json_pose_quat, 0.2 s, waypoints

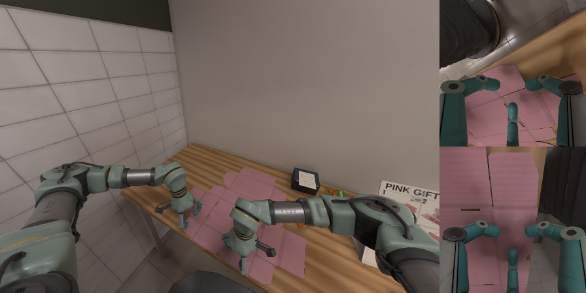R 366 62 820, 0 0 -100, -79 61 0, 46, tips 0 -31 133, 27 15 133, -27 16 132. L 404 303 833, -2 -14 -99, 13 98 -14, 46, tips 0 31 132, 27 -16 133, -27 -16 133. Base. Camera 109 37 1427, 79 32 -53, 38 -93 0
{"right": {"position": [0.366, 0.062, 0.820], "rotation": [0.001, -0.442, 0.897, 0.001], "gripper": 0.046, "thumb": [0.000, -0.031, 0.133], "index": [0.027, 0.015, 0.133], "middle": [-0.027, 0.016, 0.132]}, "left": {"position": [0.404, 0.303, 0.833], "rotation": [0.007, -0.065, -0.995, 0.069], "gripper": 0.046, "thumb": [0.000, 0.031, 0.132], "index": [0.027, -0.016, 0.133], "middle": [-0.027, -0.016, 0.133]}, "base": [0.000, 0.000, 0.000]}

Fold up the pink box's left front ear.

{"right": {"position": [0.366, 0.063, 0.805], "thumb": [0.000, -0.030, 0.133], "index": [0.026, 0.015, 0.132]}, "left": {"position": [0.403, 0.304, 0.816], "index": [0.027, -0.016, 0.132], "middle": [-0.027, -0.016, 0.132]}}
